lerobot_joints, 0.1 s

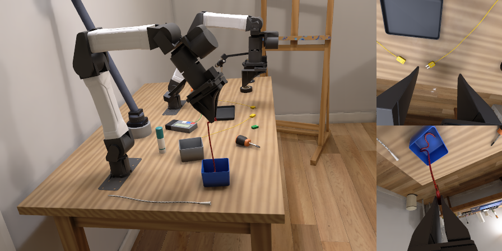R joints -4 -9 98 57 90 8, 381 -318 200, 55 -4 -84, 18 98 7, 8. L joints 0 28 72 84 88 1, 398 294 117, -5 -3 -100, -2 100 -3, 75. Camera 584 -1163 550, -28 88 -39, 96 26 -11
{"right_j1.pos": -4.3, "right_j2.pos": -8.8, "right_j3.pos": 98.3, "right_j4.pos": 57.3, "right_j5.pos": 89.8, "right_j6.pos": 7.5, "right_grip.pos": 10, "left_j1.pos": 0.0, "left_j2.pos": 27.8, "left_j3.pos": 71.5, "left_j4.pos": 83.7, "left_j5.pos": 88.4, "left_j6.pos": 1.3, "left_grip.pos": 100}

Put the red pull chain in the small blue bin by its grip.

{"right_j1.pos": -4.3, "right_j2.pos": -7.8, "right_j3.pos": 106.5, "right_j4.pos": 51.7, "right_j5.pos": 89.9, "right_j6.pos": 7.5, "right_grip.pos": 0, "left_j1.pos": 0.0, "left_j2.pos": 27.8, "left_j3.pos": 71.5, "left_j4.pos": 83.7, "left_j5.pos": 88.4, "left_j6.pos": 1.3, "left_grip.pos": 100}
